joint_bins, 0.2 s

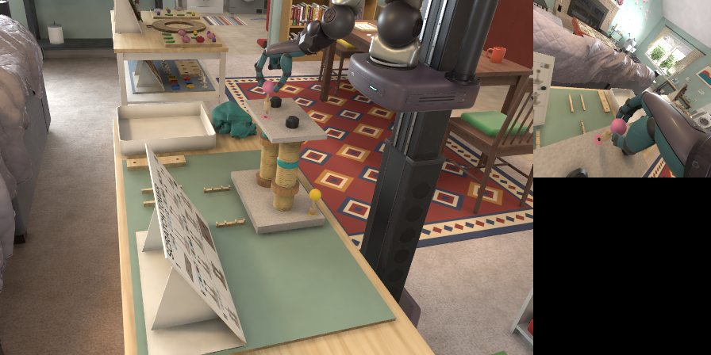R joints -28 16 -5 137 94 -43 -37, 416 5 388, 15 -15 -98, 70 -68 21, 26, tips 15 25 124, 23 66 125, 6 67 125, -10 43 56, -22 42 51. Torso joints 887. Base. Camera 795 1062 773, -30 -81 -51, -95 31 8

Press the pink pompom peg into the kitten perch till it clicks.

128 128 128 128 128 128 128 30 128 128 128 128 128 128 128 128 128 128 128 128 128 128 128 128 128 128 128
